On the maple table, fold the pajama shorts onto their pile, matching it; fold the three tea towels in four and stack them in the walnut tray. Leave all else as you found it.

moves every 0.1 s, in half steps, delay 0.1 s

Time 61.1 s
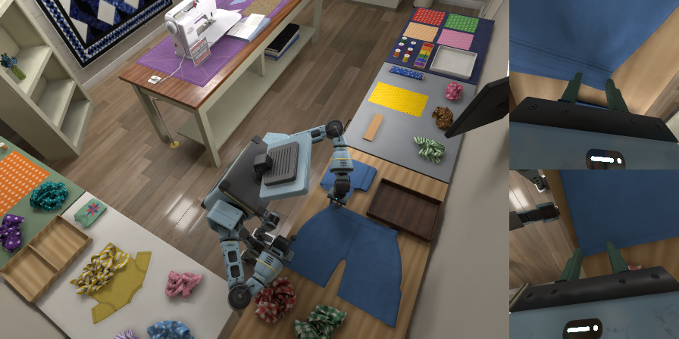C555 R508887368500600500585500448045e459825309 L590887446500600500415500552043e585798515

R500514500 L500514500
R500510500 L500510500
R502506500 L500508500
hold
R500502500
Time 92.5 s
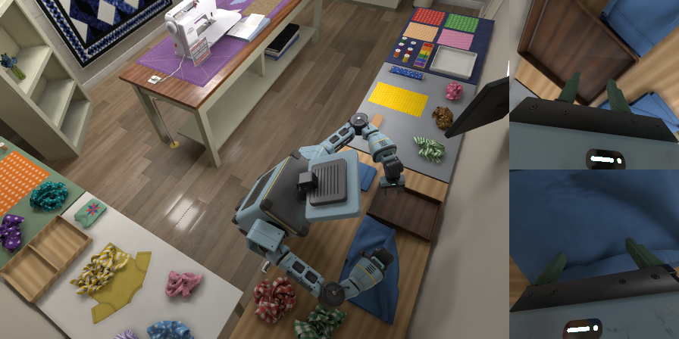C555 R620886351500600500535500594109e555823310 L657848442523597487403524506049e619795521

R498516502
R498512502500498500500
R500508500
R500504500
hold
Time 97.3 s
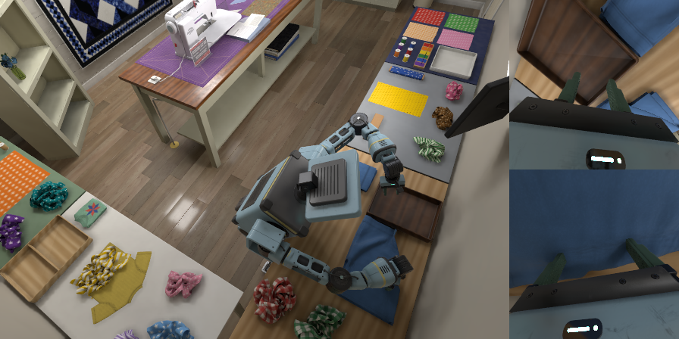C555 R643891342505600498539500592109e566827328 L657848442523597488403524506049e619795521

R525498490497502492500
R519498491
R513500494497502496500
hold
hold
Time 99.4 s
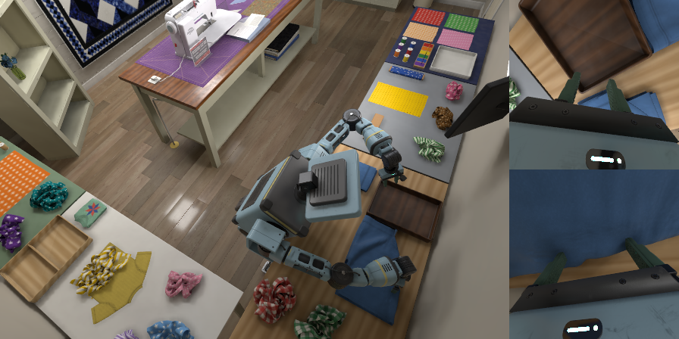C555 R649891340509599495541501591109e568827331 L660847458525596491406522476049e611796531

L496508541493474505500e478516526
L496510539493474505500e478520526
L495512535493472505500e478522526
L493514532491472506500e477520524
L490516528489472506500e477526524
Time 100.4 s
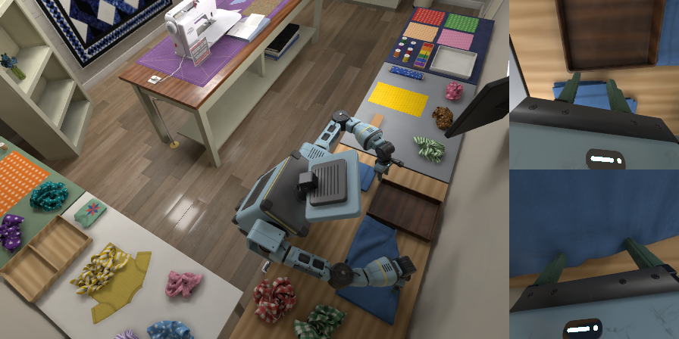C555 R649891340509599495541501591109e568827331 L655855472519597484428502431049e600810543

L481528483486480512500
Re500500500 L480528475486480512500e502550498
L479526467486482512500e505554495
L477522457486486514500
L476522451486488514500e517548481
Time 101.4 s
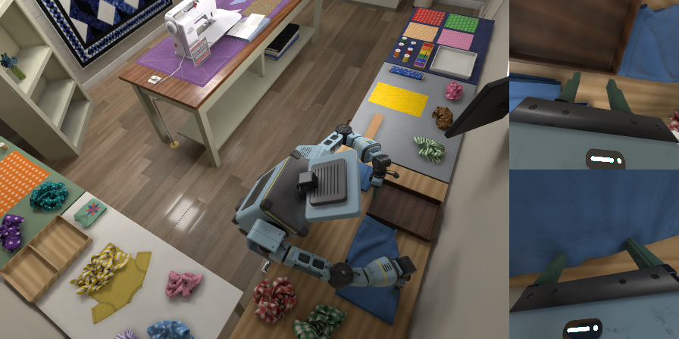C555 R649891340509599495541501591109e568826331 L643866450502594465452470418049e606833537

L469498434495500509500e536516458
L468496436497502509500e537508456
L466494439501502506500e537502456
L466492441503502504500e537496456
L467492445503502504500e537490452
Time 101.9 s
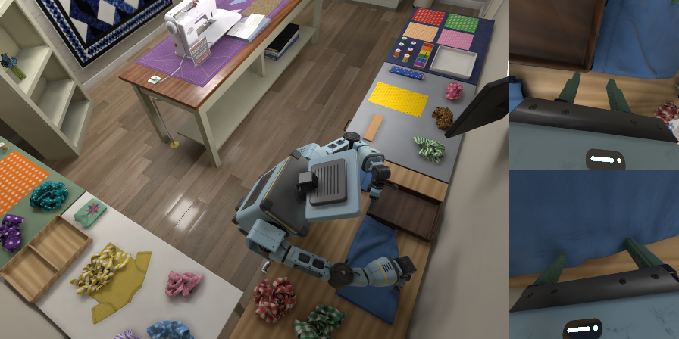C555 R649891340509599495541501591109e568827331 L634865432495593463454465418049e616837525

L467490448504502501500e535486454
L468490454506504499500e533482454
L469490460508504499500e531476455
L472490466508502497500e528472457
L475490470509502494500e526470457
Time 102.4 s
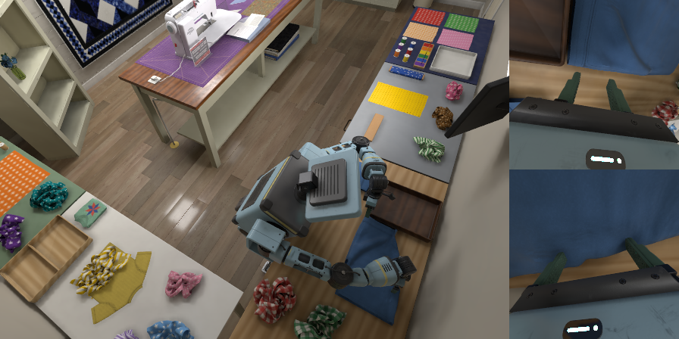C555 R649891340509599495541501591109e568827331 L625862419495595470451471417049e627831510

L478494473509502494500e522468462
L480494479509500494500e519464465
L483494482509500493500e517464465
L486494486511500492500e515464467
L488494490511498492500e513464468
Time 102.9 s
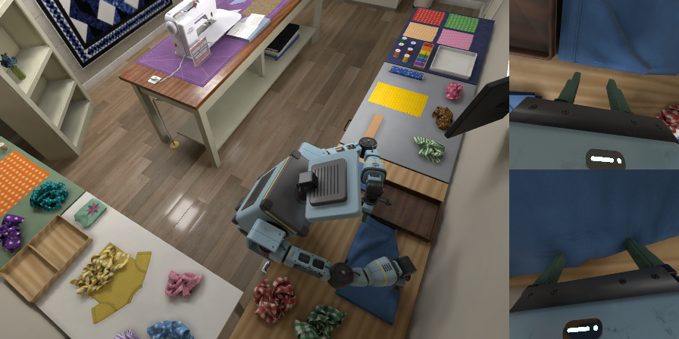C555 R649891340509599495541501591109e568827331 L620861413501598479450482415049e632822500

L491494493509498491500e508464474
L491498495509498491500e507466479
L495496497507498491500e505470479
L496498499507498493500e505476481
L498496500507498493500e503476483
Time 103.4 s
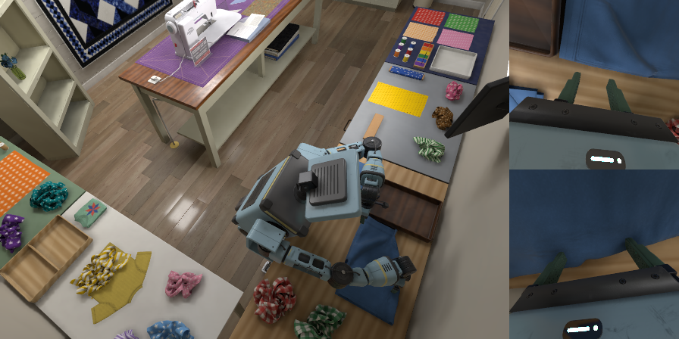C555 R649891340509599495541501591109e568827330 L618860412510599486451493413049e634813494

L498496500507498493500e502472486
L500496500505498495500
L500498500503500495500
L500502502504500497500e501486494
hold
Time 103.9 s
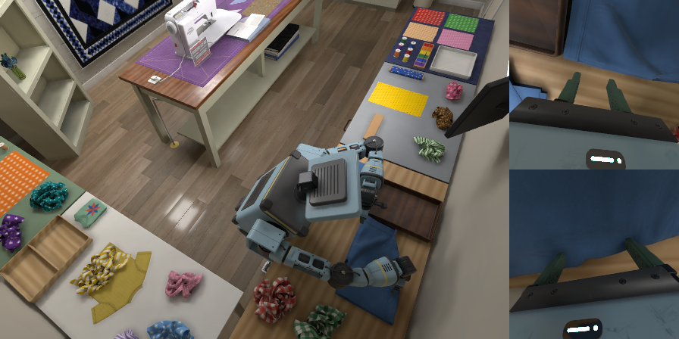C555 R649891340509599495541501591109e568827330 L618859412515599491451499413049e634808490

L500498500
L500498500500500498500
hold
hold
R500498500 L497502494
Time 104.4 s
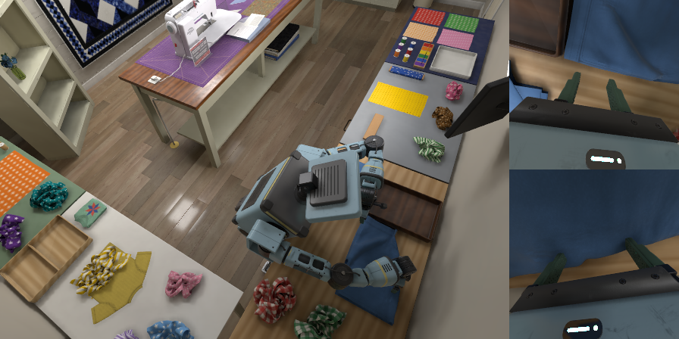C555 R649891340509599495541501591109e568827330 L618859412515598491451500413049e634807490

R500496500500502500490 L496504486500500500503
R500494500502504500500 L492508477
R500492500502504500490 L489510469
R500490500500506500500 L485514460500500498500
R500490502500506500500 L484518452
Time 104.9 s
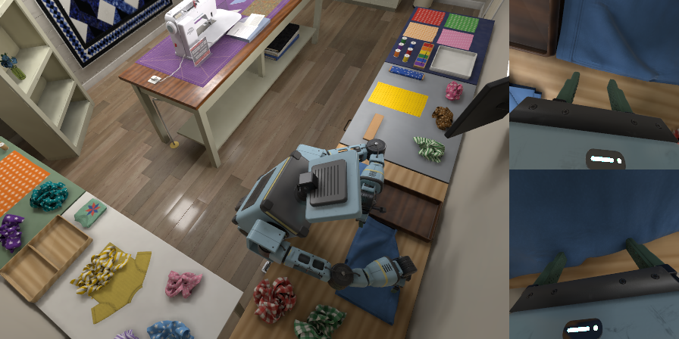C555 R649889340509599495543500590108e567826330 L616861407516598492451500413052e635808485

R500492502500506500483 L481520444497502496500
R500496502500504500482 L480522440
R500498500500504500500 L480524438498502498500
R500500500502502500495 L478526437498502498503e493508428
R500500500502502500500 L478526437497502496500e488506427
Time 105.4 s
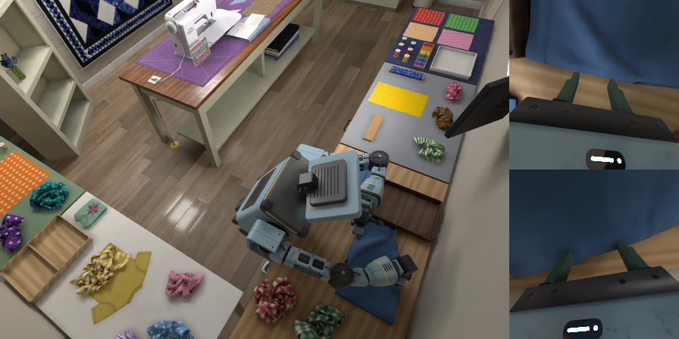C555 R649888340509599495548501588076e568826330 L610867391518598490450500413052e636811467

R500500502500502500496 L478526439e487512431
R498502502500502500500 L479528445500500498500e486516435
R500500502500502500496 L481526446498502498500e485514444
R500500500 L482524452498502498500
R498502500500502500496 L486524462
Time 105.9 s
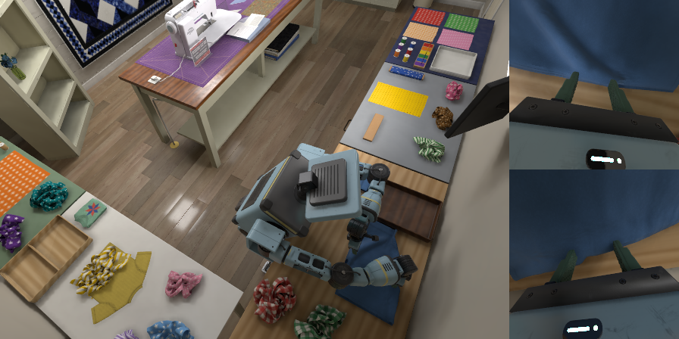C555 R649888340509599495549500587068e568825331 L604875374520597489449501414055e631814447

L489524471500500498500
R500500500500502500497 L493522479
L494522489
R500500502500502500497 L497522494
L497524496
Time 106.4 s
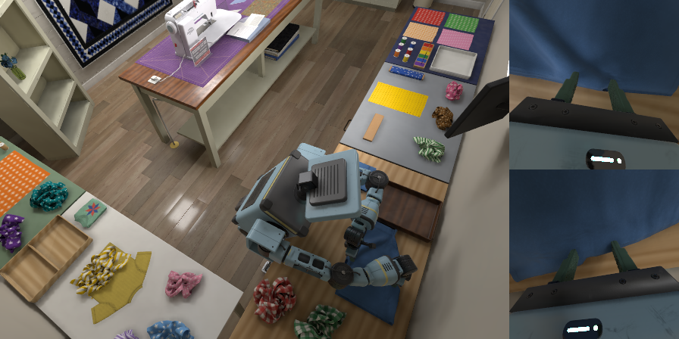C555 R648888340509599495551500586058e568825330 L602881369521597489449501414055e629818442

R500502500 L497524496
L499522496
R500500500500502500500 L499520496
R500500500 L498516498
R500500500500500500497 L500510500
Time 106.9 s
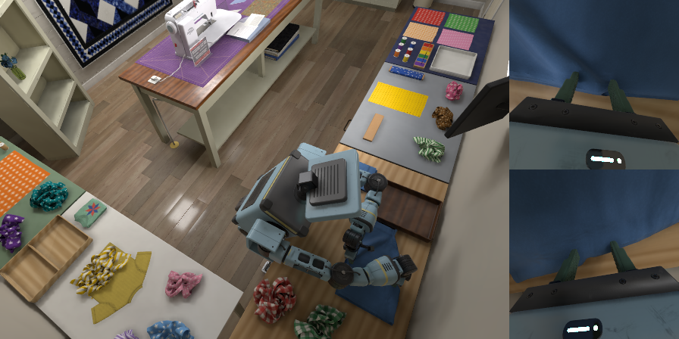C555 R648888340509599495552500586058e568825330 L602886368521597489449501414055e629821441

R500500500500500500497 L500504500
hold
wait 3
R500508500 L500506500
R500516500 L500514500
R500520500 L500518500
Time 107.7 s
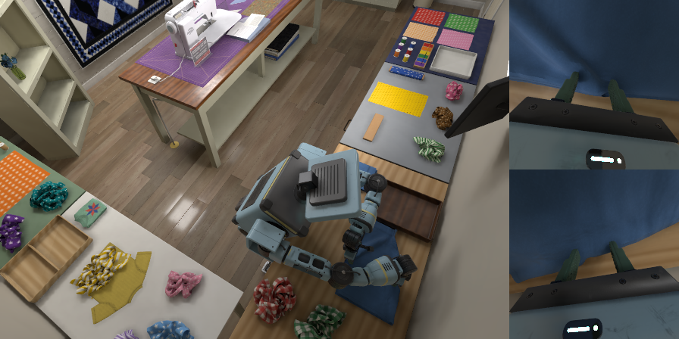C555 R648889340509599495552500586055e568825331 L602888368521597489449501414055e629822441

R500518500 L500516500e500502498
L500510500
R498504500 L500504500
R500506500
hold
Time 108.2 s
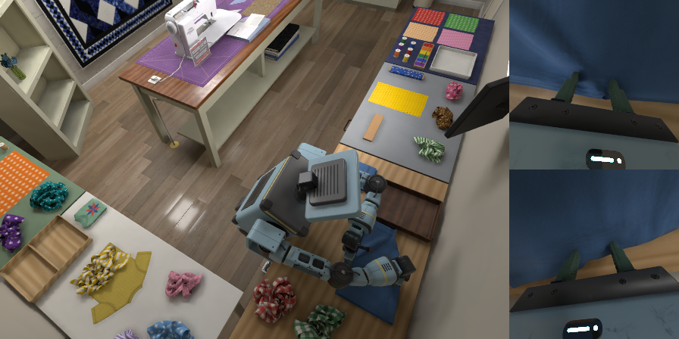C555 R648892340509599495552500586055e568827331 L602891368521597489449501414055e629823440

hold
R500506500 L500504500
R500508500 L500506500
L500506500
R500510500 L500506500
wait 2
R500510500500500500490 L500506500500500500490
R500510500500500500490 L500506500500500500490
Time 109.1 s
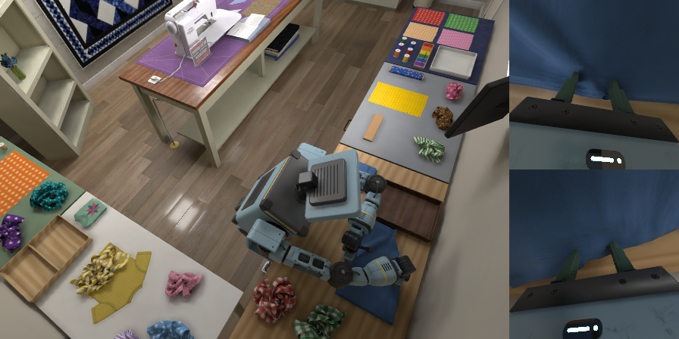C555 R648892340509599494552500586051e568827331 L602891368522597489449501414054e628823440

L500506500500500502490
hold
R500510500502500500490 L500506500500500500490
R500510500502500500490 L500506500500500500490
L500506500500500500503
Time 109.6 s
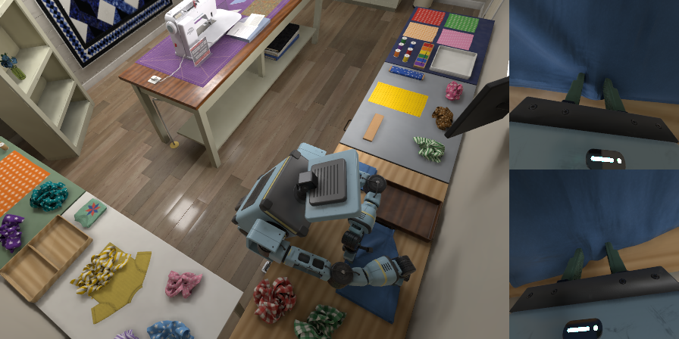C555 R648892340509599495552500586036e568827331 L602891368522597489449501414035e628823440

R500510500
hold
R500510500500500500490 L502506500500500502490
R500510500500500500490
hold
hold
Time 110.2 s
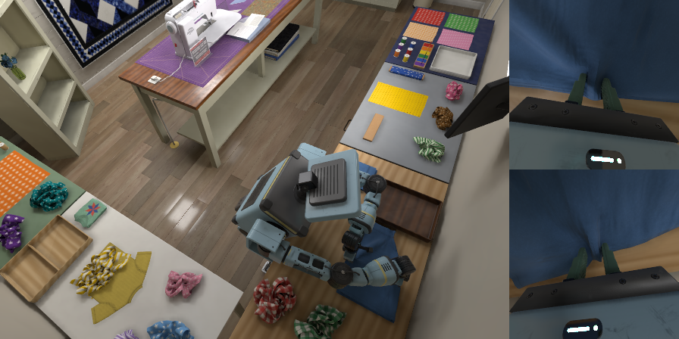C555 R648892341509599495552500586028e568827331 L602891368521597489449501414029e629824440

R500510500500500500490 L500506500500502500490
R500510500500500500490
L500506500500500500500
hold
hold
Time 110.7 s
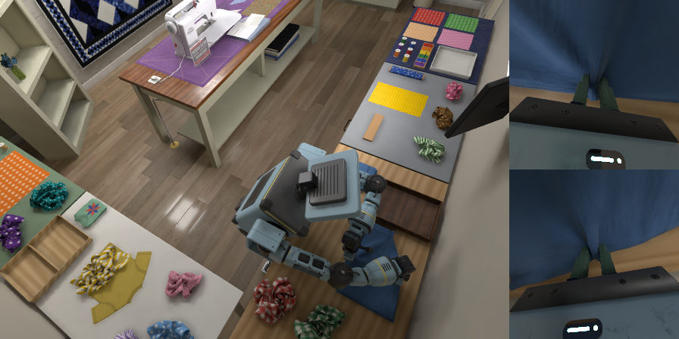C555 R648892341509599495552500586020e568827331 L602891368521597488449501414020e629824440

R500510498500500500490 L500506500500500500490
R500510498500500500490 L500506500500500502490
R499510496500500502493 L502506502500500502494
R499510496500500502493 L502506502500500500494
R500512498500500500494
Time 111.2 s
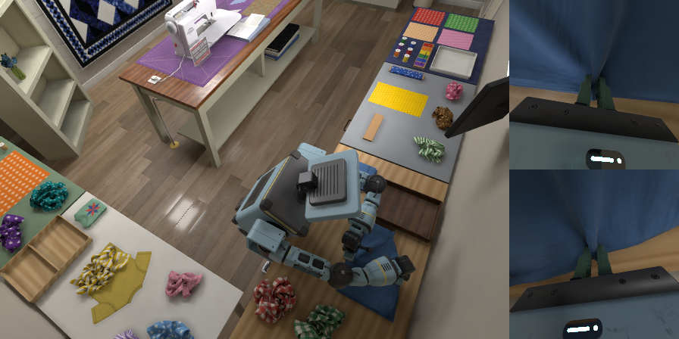C555 R648892341509599495551500586012e568827331 L602891368521597488449500414009e629824440

R499512496500500500494
R499512496500500500494
hold
hold
R498504498 L500500502
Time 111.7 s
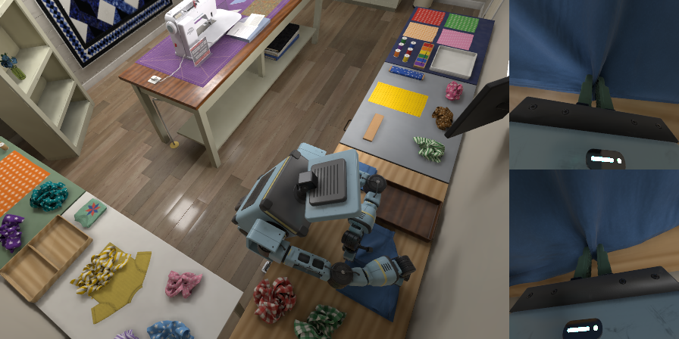C555 R648892341510599495551499586011e568827331 L602891368521597488449500414009e629824440

R498496498 L500492502
R498484498 L500478502
R498470500 L500464502
R498458502498500498500 L500456502
R498450502 L501452504
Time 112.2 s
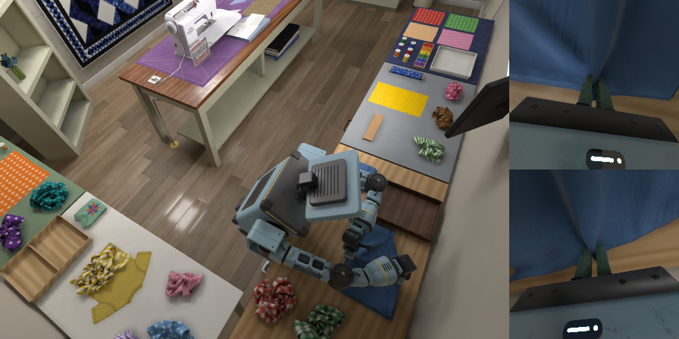C555 R648887341510599495551500586010e567825329 L602885369521597488449501414009e629821441

R498448502500500498500 L499450504e503466506
R498448502500500498500 L498450502
R498454502 L498454502
R498460502498500498500 L500460502
R500472502 L500472502
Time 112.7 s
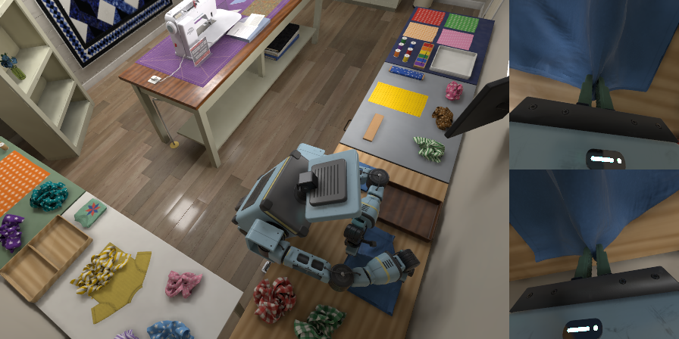C555 R648873342512599493551500586010e566817326 L602871370521597488449501414009e630813442

R500480502 L500482500
L500492500
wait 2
R500500500
L500498500
R500494500 L500494500
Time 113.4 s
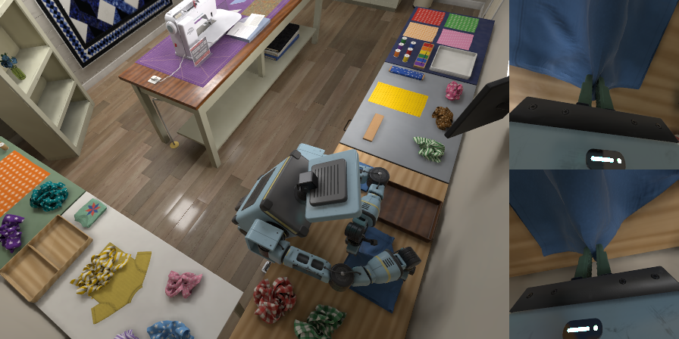C555 R648870342512599493551500586010e566816326 L602869370521597488449501414009e630812443

R500486500500502498500 L500486500
R500474500 L498476500
R498466500 L498466502
R498456500500500498500 L498458502
R498448500 L500452502502502500500
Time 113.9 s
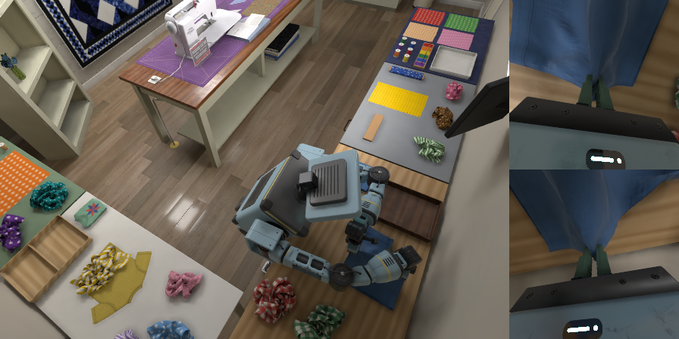C555 R648865342513599493552499586010e566813326 L601864370521597488449500414009e629809443

R496442501498502498500 L500444502e496464503
R496438501e498482502 L498440502e495460505
R498436500499502496500e496464501 L498438502
R498436500499502496500 L500438502500502500500
R498434500497502496500 L500438502
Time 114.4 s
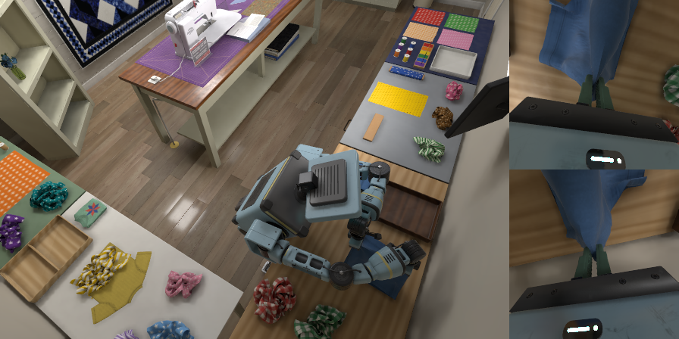C555 R647848342516598492553499585010e564803326 L601847371521597488448501415009e628798444

R498442500498502498500 L501442504500502500500
R500444498497502496500 L501444504
R500448498499502496500 L503450504502502500500
R500454498499504496500 L505456503502504500500
R499458496499506496500 L505458505502506498500
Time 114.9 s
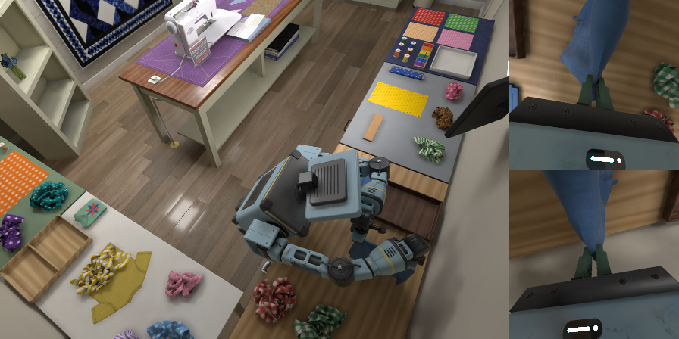C555 R647833342518598490554498584010e564795328 L602833372521597489446502416009e626792445

R499460494499510494500 L509460509501510496500
R496460490499514494500 L514460510501514496500
R496460488501516494500 L518460511501516496500e496468523
R498460486501518492500 L520460513501516494500e490454528
R496464485503520491500 L520464513503518491500e494466525
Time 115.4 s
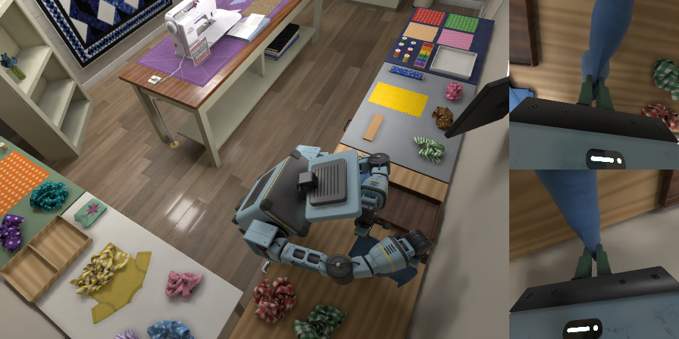C555 R646823340522597488562496578010e562791328 L605823374523597487438504422009e626787448

R496468485503520491500 L522468513503520493500e499484520
R497474484503520491500 L524472512503522493500
R497478484503522491500 L527476514503522491500
R497478484503522491500 L528480512505522491500
R497480482502524489500 L532482511505524491500
